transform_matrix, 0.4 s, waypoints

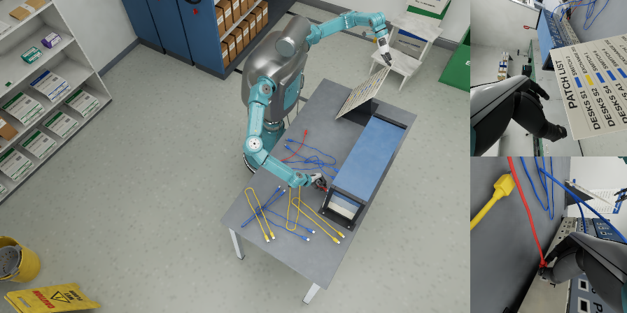R 570 -402 851, 71 0 -70, 0 100 0, 1, tips 17 36 124, 16 60 125, 7 45 62. L 539 326 1181, 50 27 -82, -48 88 0, 46, tips 15 -5 124, 15 -88 126, 6 -44 74. Base. Camera 739 -1249 2526, -36 39 -85, 82 57 -9
right matrix: -0.703 0.000 0.711 0.570 0.001 1.000 0.001 -0.402 -0.711 0.001 -0.703 0.851; gripper: 0.001; thumb: 0.017 0.036 0.124; index: 0.016 0.060 0.125; middle: 0.007 0.045 0.062
left matrix: -0.722 -0.481 0.497 0.539 -0.396 0.877 0.273 0.326 -0.567 0.000 -0.824 1.181; gripper: 0.046; thumb: 0.015 -0.005 0.124; index: 0.015 -0.088 0.126; middle: 0.006 -0.044 0.074
base: 0.000 0.000 0.000

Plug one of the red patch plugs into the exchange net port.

right matrix: -0.703 0.000 0.711 0.580 0.001 1.000 0.001 -0.402 -0.711 0.002 -0.703 0.851; thumb: 0.020 0.063 0.112; index: 0.021 0.032 0.112
left matrix: -0.724 -0.481 0.496 0.539 -0.397 0.877 0.271 0.326 -0.565 -0.001 -0.825 1.181
base: 0.000 0.000 -0.001
